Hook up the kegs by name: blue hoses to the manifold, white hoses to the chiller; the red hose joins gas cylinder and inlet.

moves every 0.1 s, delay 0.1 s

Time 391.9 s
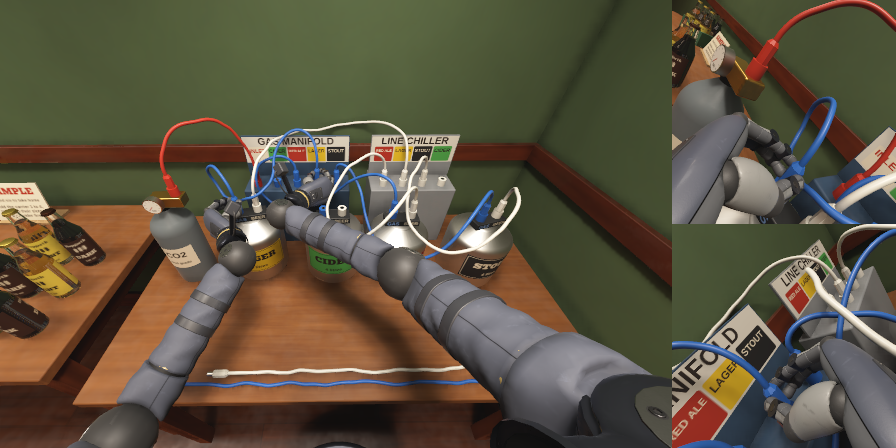C543 R486604417483523596598492519009t522539622i525564627m507561625r490543556l478542551e531594319 L432607385513524596598511484009t522463623i523437626m506441625r490457556l478458551e423621263

hold
R498500500
R497502501
R497504501
R497505501 Lt504456470i496528487
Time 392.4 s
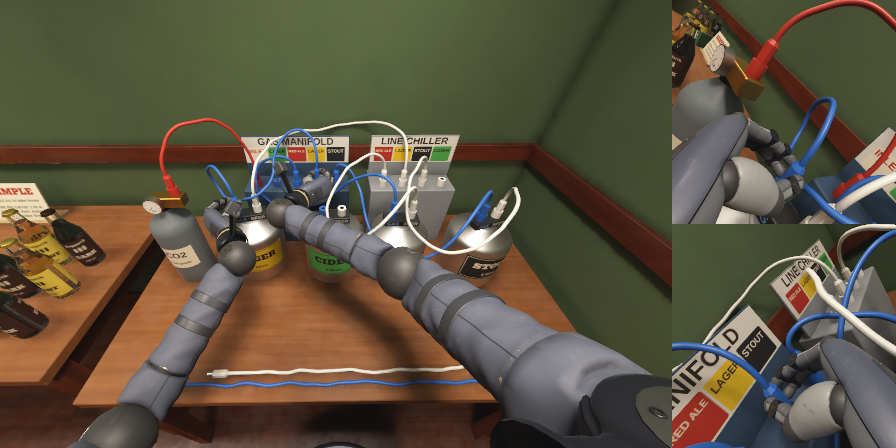C543 R485604417483523596598493519009t522539622i525564627m507561625r490543556l478542551e531594319 L432607385513524596598510484009t522463623i523437626m506441625r490457556l478458551e423621263

hold
L500500501
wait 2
R497506501
R496508502
hold
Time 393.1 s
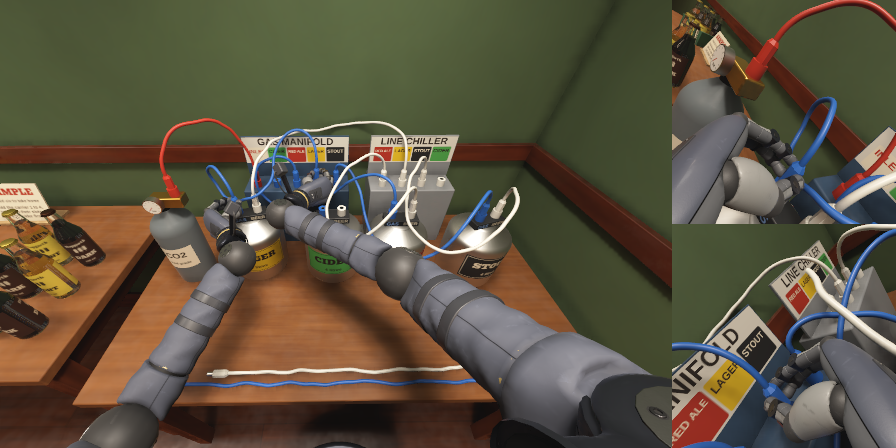C543 R485604417483523596598492519009t523539622i525564627m507561625r490543556l478542551e530594319 L432607385513524596598510484009t522463623i524437626m506441625r490457556l478458551e423621263

hold
R497505501
R498503501
Rt501540474
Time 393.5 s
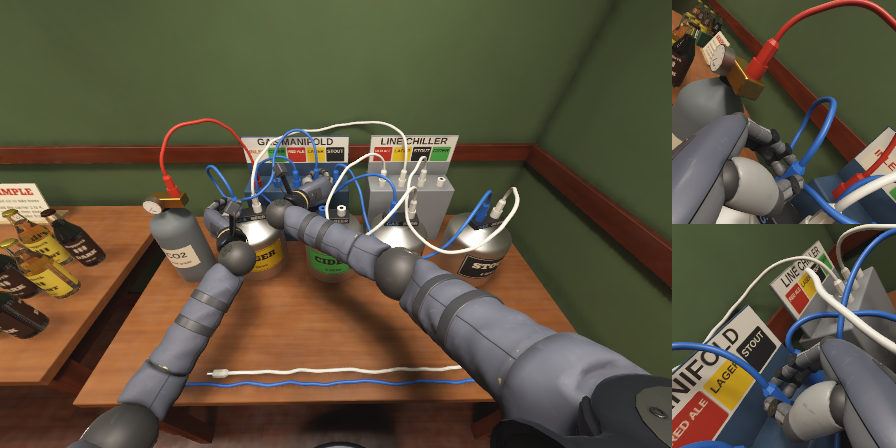C543 R485604417484522596598492519009t523539622i525564627m507561625r490543556l478542551e530594319 L432607385513524596598510484009t522463623i524437626m506441625r490457556l478458551e423621264

R497505501
hold
hold
R496507502
R496509502
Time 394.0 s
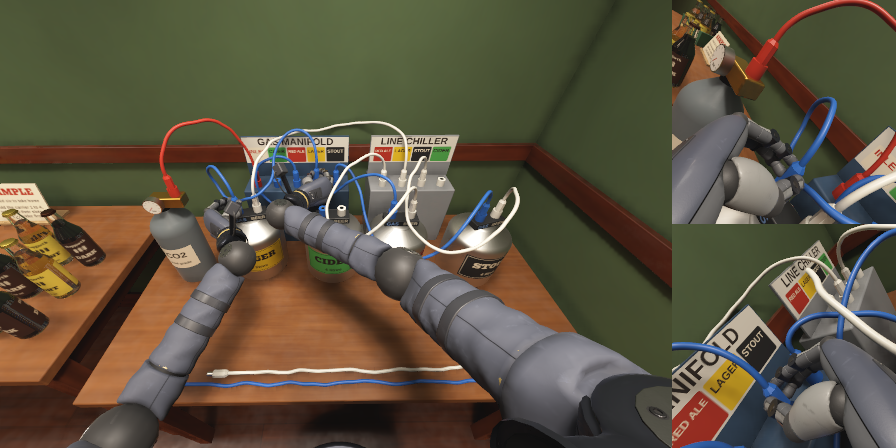C543 R485604417483523596598492519009t523539622i525564627m507561625r490543556l478542551e530594319 L432607385513524596598510484009t522463623i524437626m506441625r490457556l478458551e423621264

hold
hold
R498504501t500523489i497483494m499487494
R500501500t499500500i500499500m500499500
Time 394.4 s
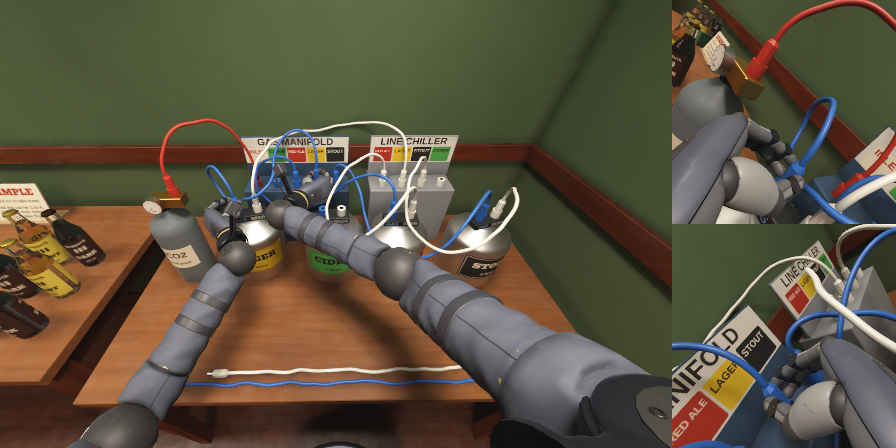C543 R485604418484522596598492518009t523539622i525564627m507561625r490543556l478542551e530594319 L432607385513524596598510484009t522463623i524437626m506441625r490457556l478458551e423621264

R500500500t500499500i500501500m500501500
Rt500498500i499503500m500502500
Rt500498499i499503499m500503499
Rt498494500i499505499m500505500r500499502l500499501
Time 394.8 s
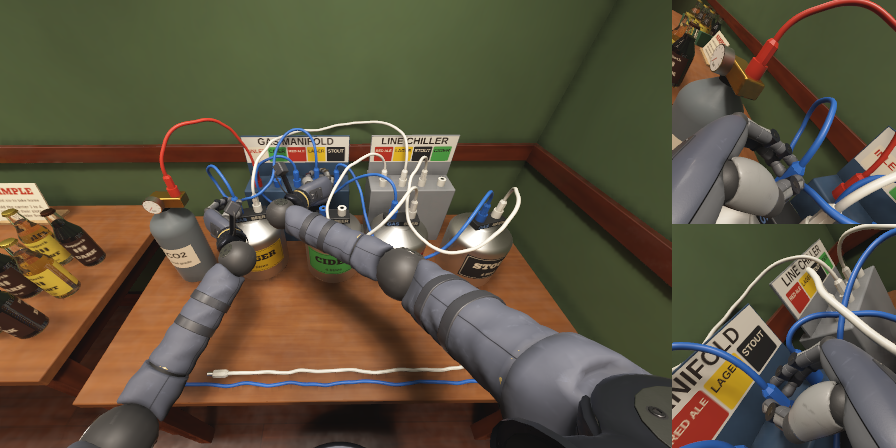C543 R485604417483523596598493519014t523536623i525566628m507563625r490543556l478542551e531594319 L432607385513524596598510484009t522463623i524437626m506441625r490457556l478458551e423621263

R501500500t495494501i499501499m499505500r500500504l500500503
R503496502499500504500t494495502i500498499m499502501r500499504l500499504
R504493503497500507500t495497501i500497499m499498500r500497504
R503494502498500505500i500498499r500497504l501498504
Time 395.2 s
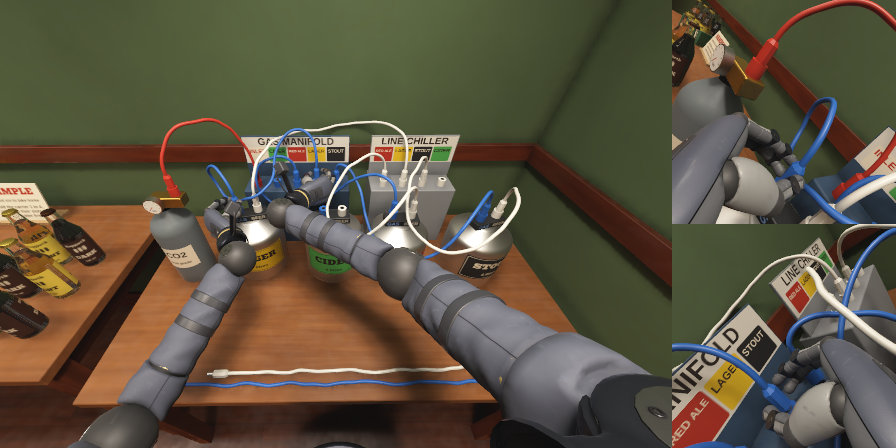C543 R486603417482523596598495519024t519530623i524569626m507569625r490543559l478541554e532594319 L432607385513524596598510484009t522463623i524438626m506441625r490457556l478458551e423621263

Rt498499501i500499500m500498500r500499505
Ri500499500l501499503 Lt505455470m499524486
Rt499500500r500500502
Rt499504500i500495500m500496500r500500501l500500502
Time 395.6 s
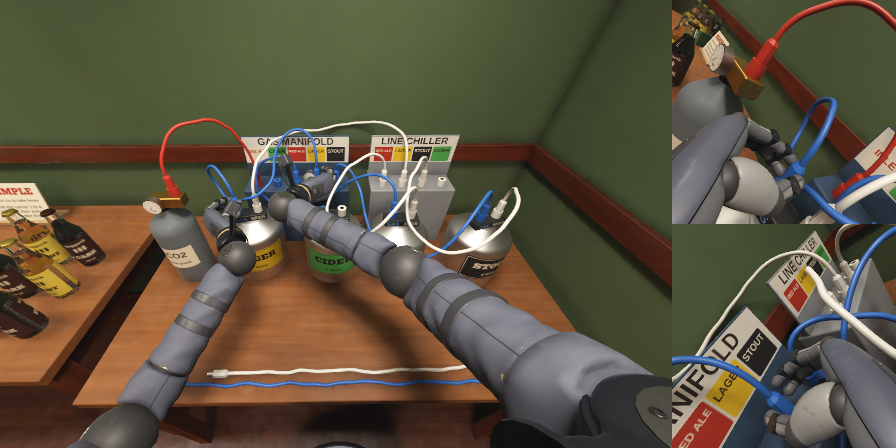C543 R487602418481524595598500519024t516528624i524567626m506566625r490540564l478539558e533594319 L432607385513524596598510484009t522463623i524437626m506441625r490457556l478458551e423621263

Rt500506500i500494500m500495500
Rt500505500i500494500m500495500
Rt500500499i500494500m500495500
Rt500502500i499498500m500499500
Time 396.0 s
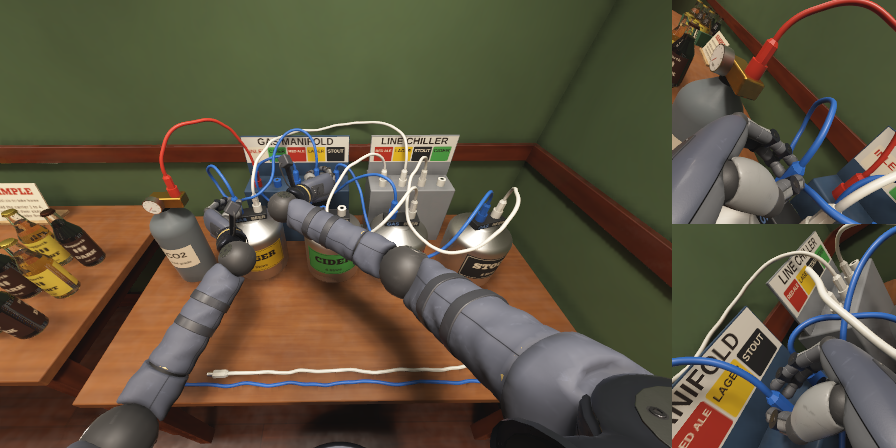C543 R486602418481524595598500519015t515531625i524561626m506561625r490540566l478539560e533594319 L432607385513524596598510484009t522463623i524437626m505441625r490457556l478458551e423621263

Rt501515495i498493497m500495497r500500499l501500499
Rt503528490i497489495m499490495r500500497l501500497
Rt504535484i497483493m499485492
Rt504533485r500500497l501500497
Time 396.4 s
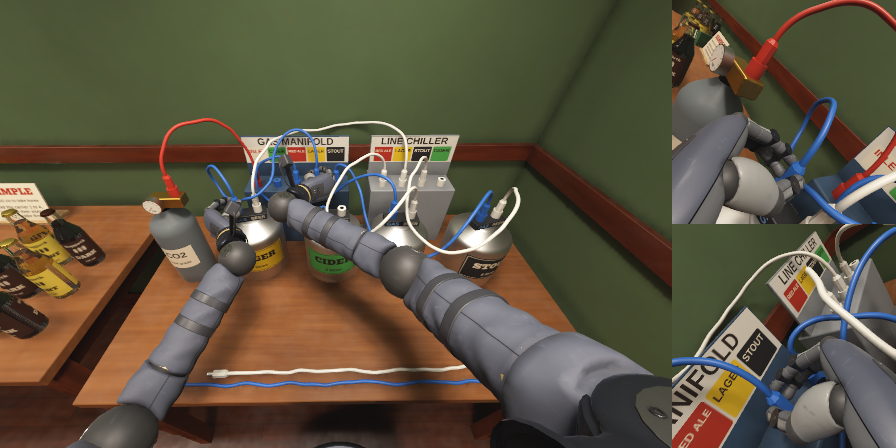C543 R486602418481524595598500519012t515533624i524560626m506560625r490540565l479539559e533594319 L432607385513524596598510484009t522463623i524437626m505441625r490457556l478458551e423621263

Ri497482493r500500497l501501497
hold
Rr500500497l500500498
R500501500l500500498
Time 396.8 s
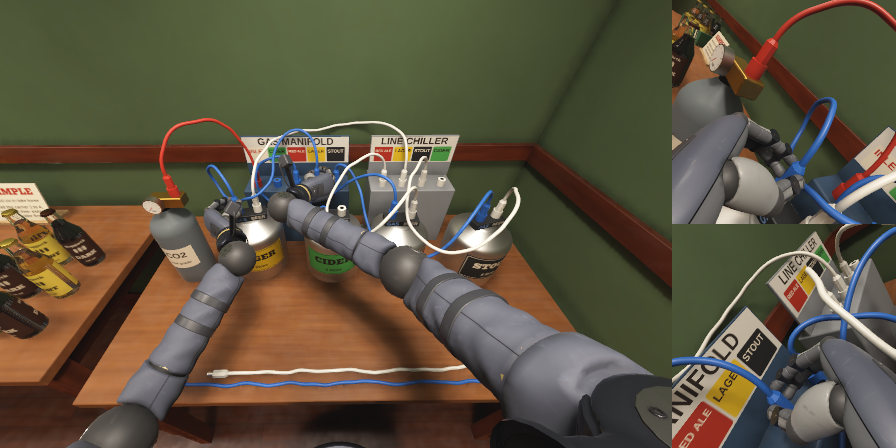C543 R486602418481524595598500519011t515534624i523560626m506560625r490540561l479540555e533594319 L432607385513524596598510484009t522463623i524437626m505441625r490457556l478458551e423621263

Rr500501497l500500498
hold
Rr500501498l500501498
hold
Rt505537481i497479491m499483491r500501499l500501499
R498504500501500497500t507545473i496474487m498478487r500502499
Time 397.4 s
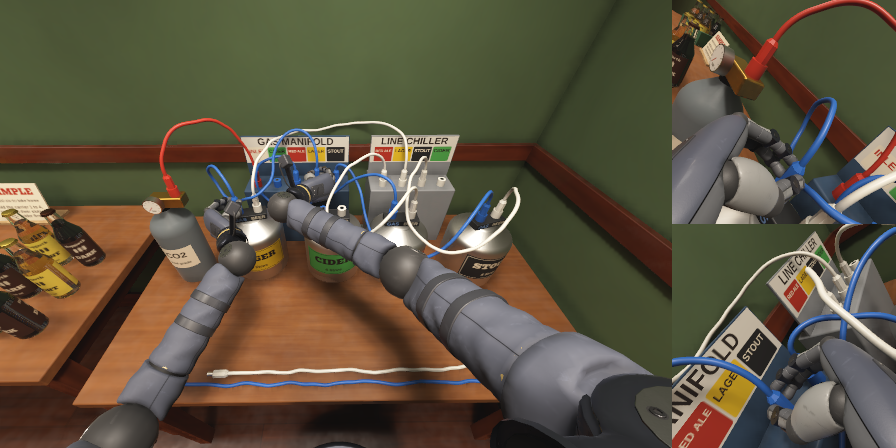C543 R486602418481524595598500519011t515534624i523560626m506560625r490541557l478541551e533594319 L432607385513524596598510484009t522463623i524437626m505441625r490457556l478458551e423621263

R496507500502500494500t507546472l500501500
R496509500t506547471i494473487m497476487
R496512500500500499500i495472486r499501500
R496513501t505545472i495471486
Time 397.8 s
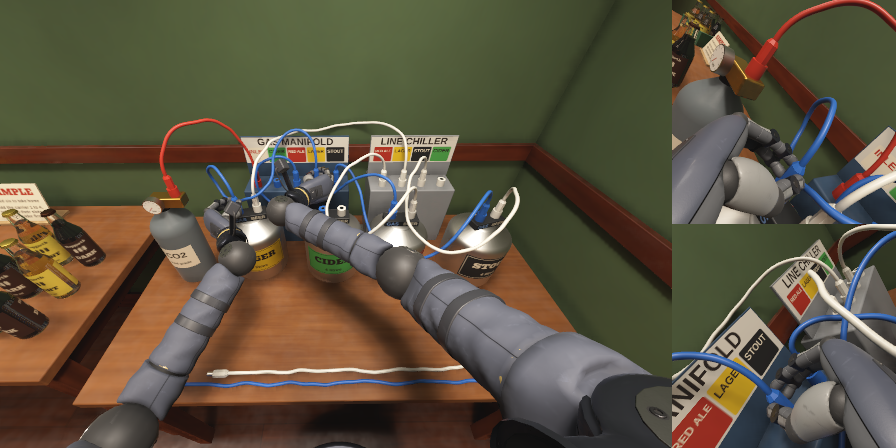C543 R486602418483522596598494519010t517535624i524561626m507560625r490543556l478542551e531594319 L432607385513524596598510484009t522463623i524437626m505441625r490457556l478458551e423621264

R496515501t506546470i495471486
R495515501498499500500 L499500501
Lt505455469m500523486
hold
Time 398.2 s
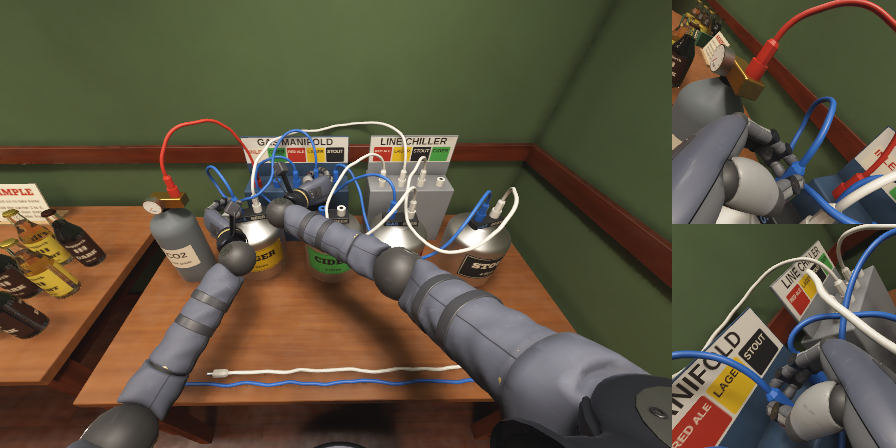C543 R485603418483521596598493519010t518537623i525562626m506561625r490543556l478542551e529594319 L431607385513524596598511484009t522463623i524437626m505441625r490457556l478458551e422621264

hold
R496513501499499499500
R495514500501499498500
R495516500
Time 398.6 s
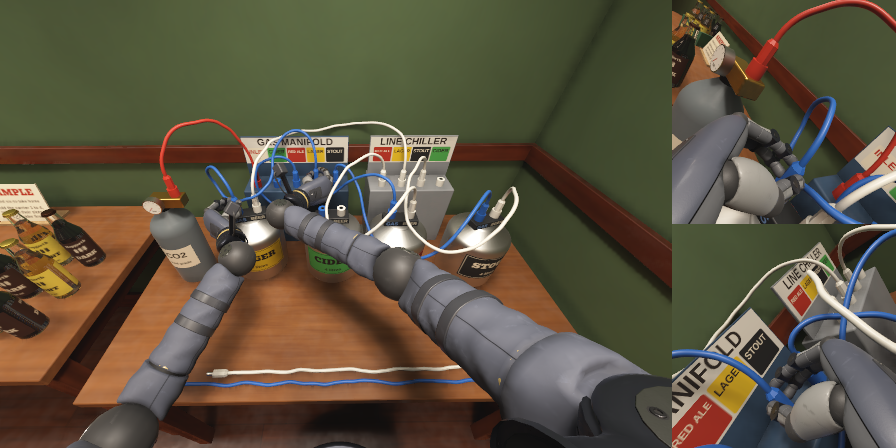C543 R485603418483520596598492519010t518537623i525562626m506561625r490543556l478542551e529594319 L431607385513524596598511484009t522463623i524437626m505441625r490457556l478458551e422621264

R495519501
R495521502
R496522502e493507494 L500500502
R496522502t503543472e493508493
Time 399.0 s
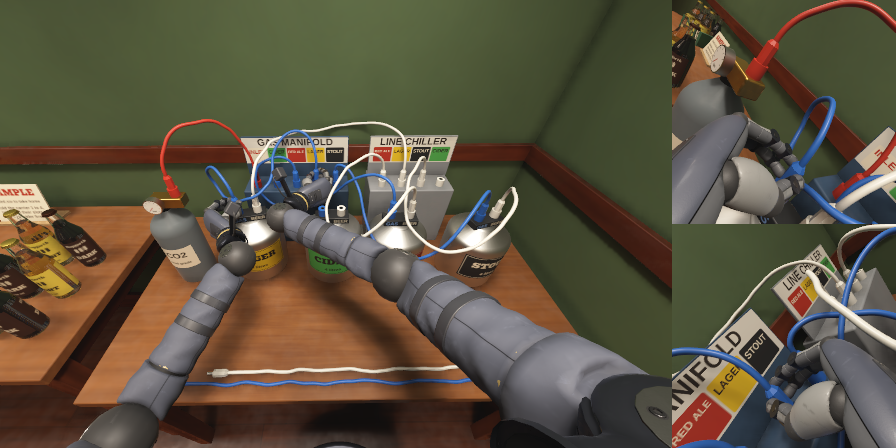C542 R485604419484517597598490518010t520539623i526565627m506562626r490543556l478542551e528594319 L431607385513524596598511484009t522463623i524437626m505441625r490457556l478458551e422621264

R496523502e494507495
hold
hold
hold
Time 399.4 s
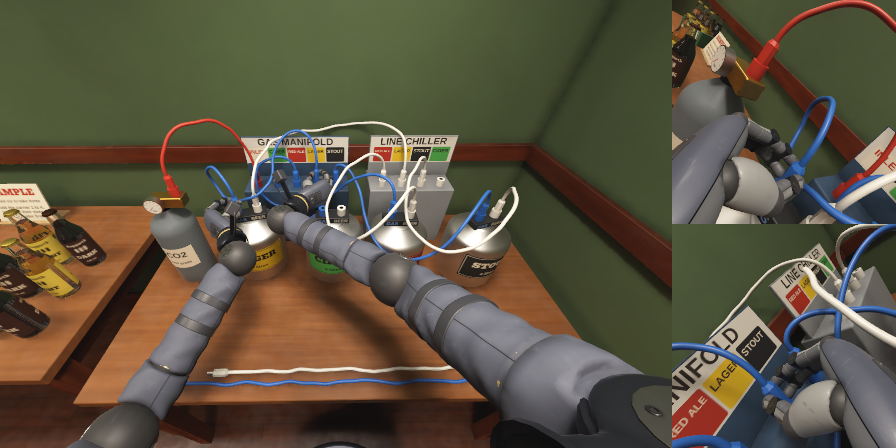C542 R485605418484518597598490518009t525540623i525565627m506562626r490543556l478542551e527596318 L432607385513524596598511484009t522463623i524437626m505441625r490457556l478458551e422621265

R499509502
R501501501
R501498501498500501500
R500496501
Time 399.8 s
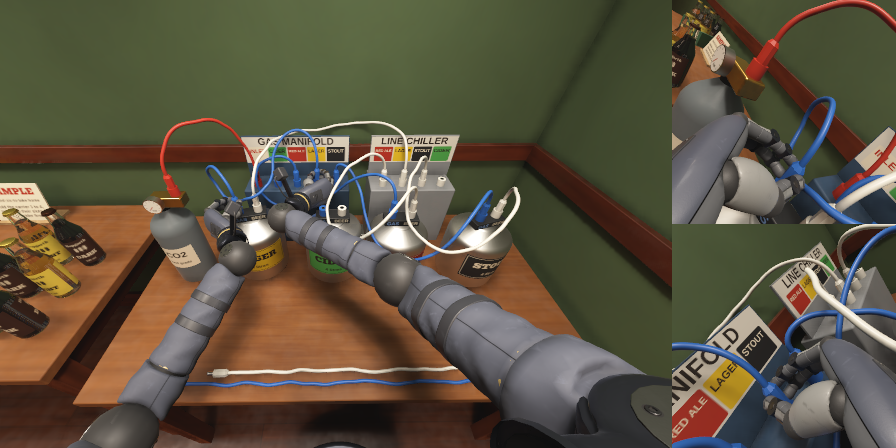C543 R486604417483520597598490519009t523539623i524565627m505561626r490543556l478542551e530596317 L432607385513524596598510484009t522463623i524438626m505441625r490457556l478458551e423621263

hold
R499497500
Rt501543472
hold
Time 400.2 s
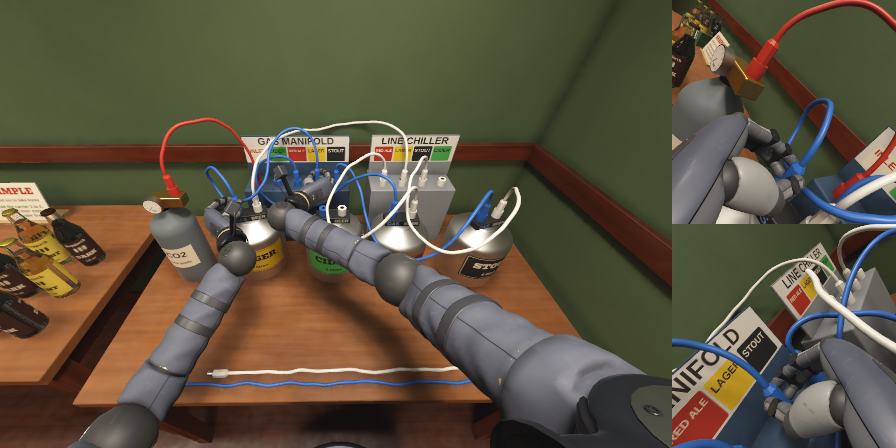C543 R486604417483520596598491519009t522539623i524564627m505561626r490543556l478542551e530596317 L432607385513524596598511484009t522463623i524438626m505441625r490457556l478458551e423621263

hold
Rt502543471
hold
hold
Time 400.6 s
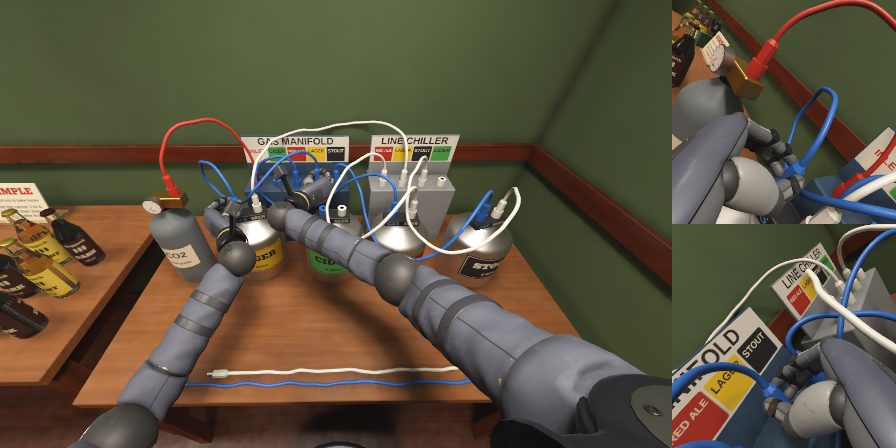C543 R486604417483520596598491519009t522539623i524564627m505560626r490543556l478542551e530596317 L432607385513524596598511484009t522463623i524437626m505441625r490457556l478458551e423621263

hold
hold
hold
hold
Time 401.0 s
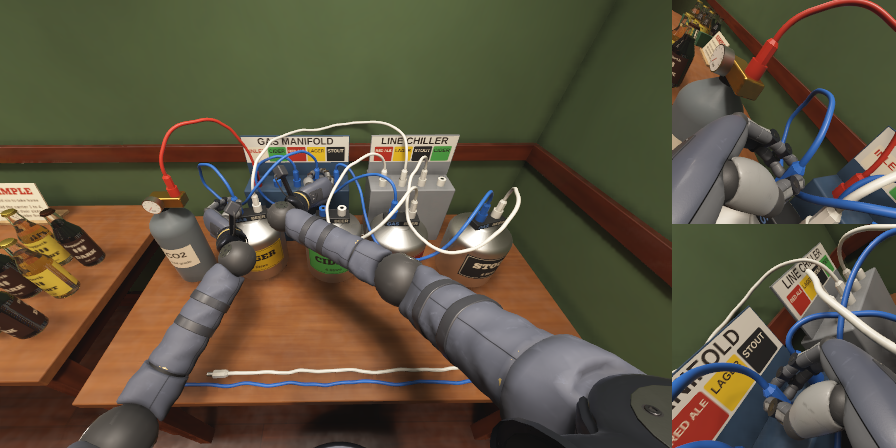C543 R486604417483520596598491519009t522539623i524564627m505560626r490543556l478542551e530596317 L432607385513524596598511484009t522463623i524437626m505441625r490457556l478458551e423621263

hold
hold
R500497500
R500495501
R499497501
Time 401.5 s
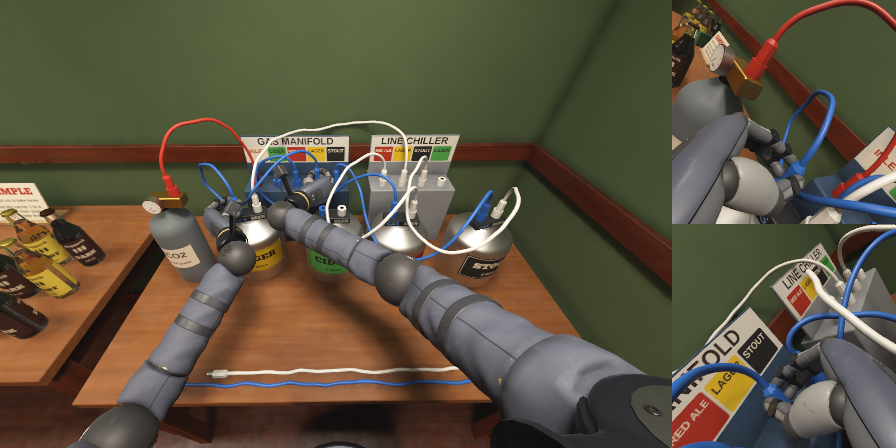C543 R486604417483520596598491519009t523539623i524564627m505560626r490543556l478542551e530596317 L432607385513524596598511484009t522463623i524437626m505441625r490457556l478458551e423621263

R499499500
R499500500
hold
Lt504454468m500522487
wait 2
R498501501
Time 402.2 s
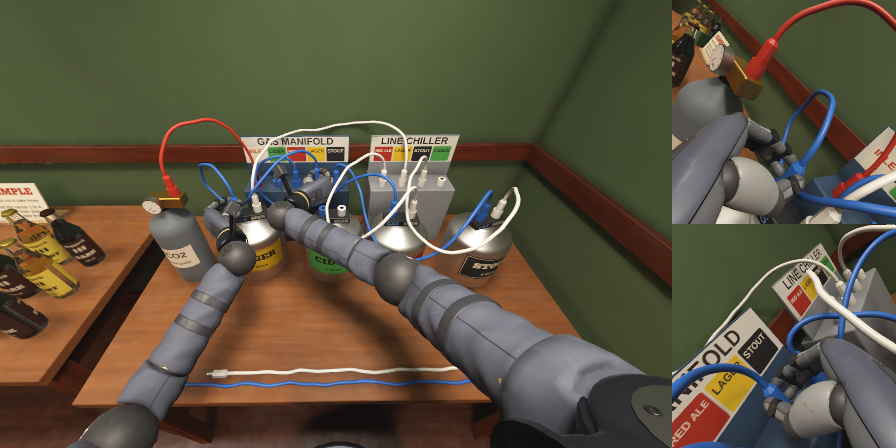C543 R486604417483520597598491519009t523538623i524564627m505560626r490543556l478542551e530596317 L432607385513524596598510484009t522463623i524437626m505441625r490457556l478458551e423621263

R498503501t502544470i495469486m500476486
hold
R498503500
hold
hold
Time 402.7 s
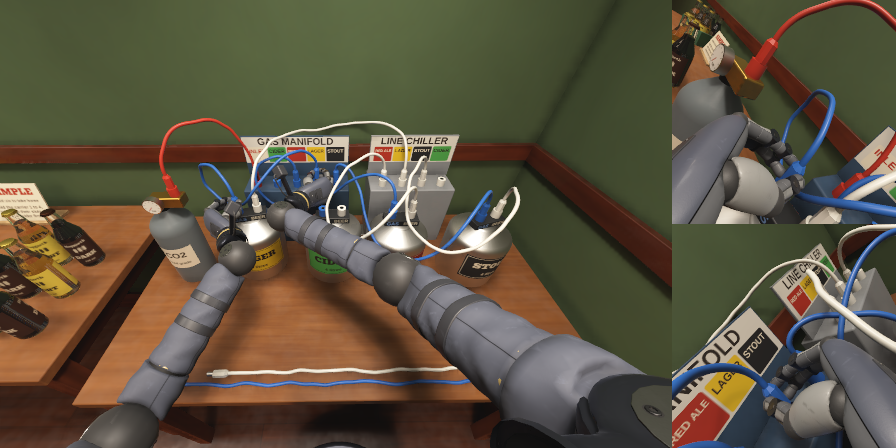C543 R485604417484520597598490519009t523539623i524564627m505560625r490543556l478542551e529596317 L432607385513524596598510484009t522463623i524437626m505441625r490457556l478458551e423621263

R497505501
R497506501
R497506501
hold
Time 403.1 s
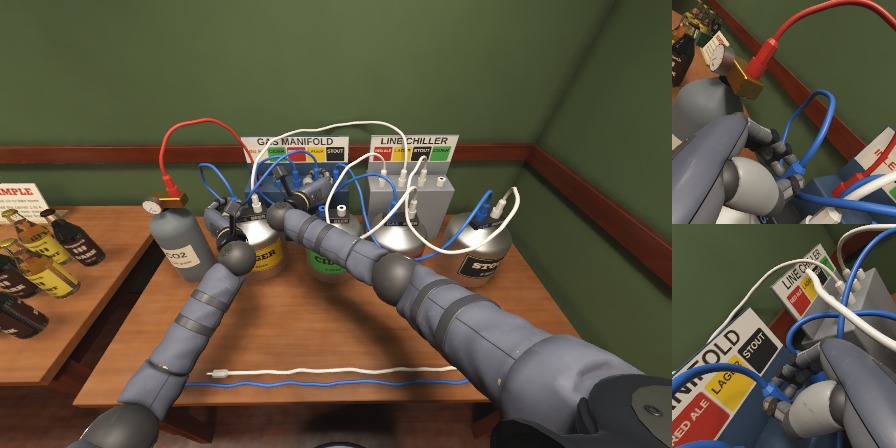C543 R485604417484519597598490518009t524539623i525564627m506561625r490543556l478542551e529596317 L432607385513524596598510484009t522463623i524437626m505441625r490457556l478458551e423621264

hold
R499503501t500525488i497483494m500487494
R501501500t500499500i500499500m500499500
R501501500t500499500i500502500m500501500
Rt500498500i500503500m500502500 L499500500
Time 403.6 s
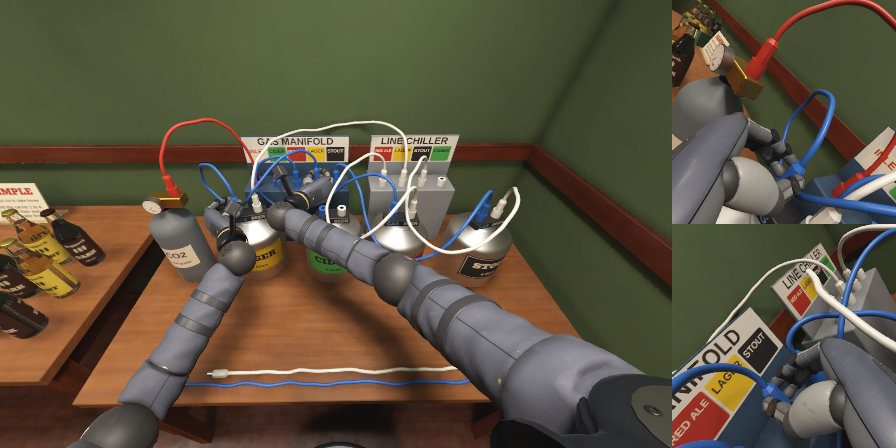C543 R485604417483520597598490519010t524538623i525565627m506561626r490543556l478542551e530596317 L432607385513524596598510484009t522463623i524437626m505441625r490457556l478458551e423621263

Rt500498500i500504500m500503500
Rt498493500i499504499m500506500r500499502l500499501
R501501500t494492500i499500499m500505499r500498505l501498505
Rt493495501i499498499m500501500r500499504l500499503
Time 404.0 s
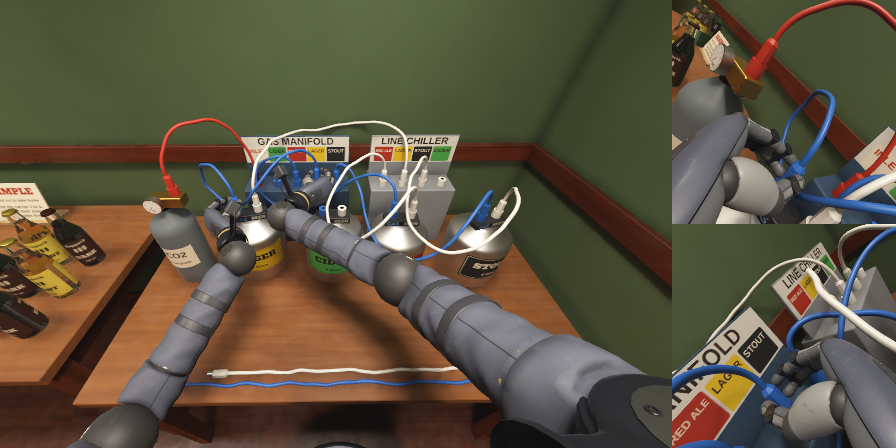C543 R486604417483520597598491519018t524534624i525569627m506564626r490543556l478542551e530596317 L432607385513524596598510484009t522463623i524437626m505441625r490457556l478458551e423621263

Rl501498503
R500500500499500501500t497500500i500498499m501498500r500498504l501498503
R501495502496500505500
R502492502494500508500t499500500i500499500r500499503
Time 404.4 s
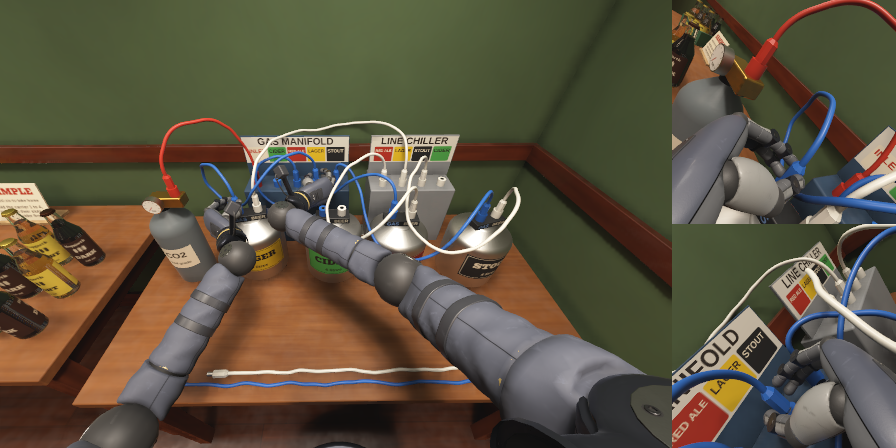C543 R486604417483520596598491519025t517528625i524567626m506567626r490542561l478539556e530596317 L432607385513524596598510484009t522463623i524437626m505441625r490457556l478458551e423621263

R502494501r500500502l500500501
hold
R500499500500500500500l500501501
hold
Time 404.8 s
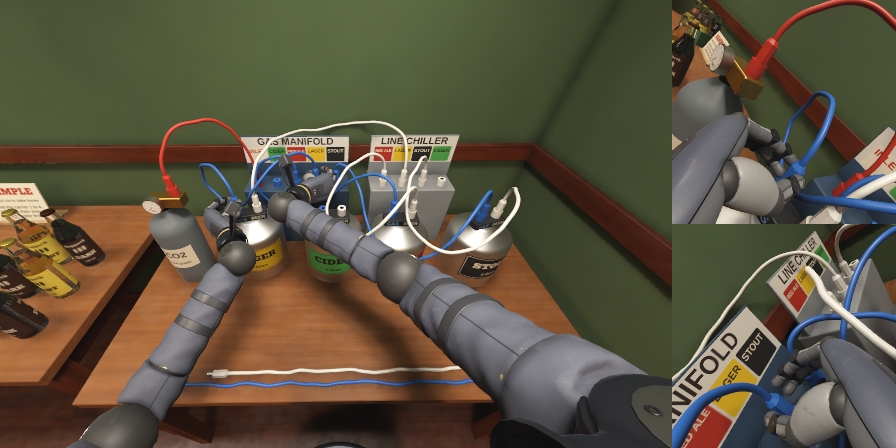C543 R486602418481524595598500519025t515527625i524566626m507566625r490540565l478538558e531596318 L432607385513524596598510484009t522463623i524437626m505441625r490457556l478458551e423621263

Ri500494500m500495500r500500501l501501501
hold
Ri500494500m500495500
Ri500494500m500494500
